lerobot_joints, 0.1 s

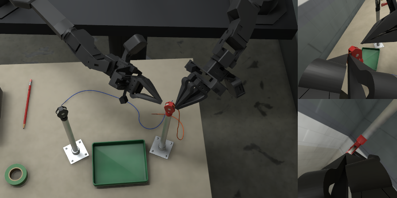R joints 44 51 44 -38 -15 -16, 592 86 300, 60 79 11, -42 43 -80, 0. L joints 26 23 71 33 31 98, 610 138 302, 63 -62 -47, -74 -29 -61, 1. Camera 1031 22 1178, -45 4 -89, 1 100 4
{"right_j1.pos": 43.9, "right_j2.pos": 50.7, "right_j3.pos": 44.5, "right_j4.pos": -38.4, "right_j5.pos": -14.6, "right_j6.pos": -15.5, "right_grip.pos": 0, "left_j1.pos": 26.1, "left_j2.pos": 22.5, "left_j3.pos": 70.5, "left_j4.pos": 32.9, "left_j5.pos": 30.5, "left_j6.pos": 98.2, "left_grip.pos": 2}

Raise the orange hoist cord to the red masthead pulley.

{"right_j1.pos": 43.9, "right_j2.pos": 50.7, "right_j3.pos": 44.5, "right_j4.pos": -38.4, "right_j5.pos": -14.6, "right_j6.pos": -15.5, "right_grip.pos": 0, "left_j1.pos": 26.1, "left_j2.pos": 22.5, "left_j3.pos": 70.5, "left_j4.pos": 32.9, "left_j5.pos": 30.5, "left_j6.pos": 98.2, "left_grip.pos": 1}
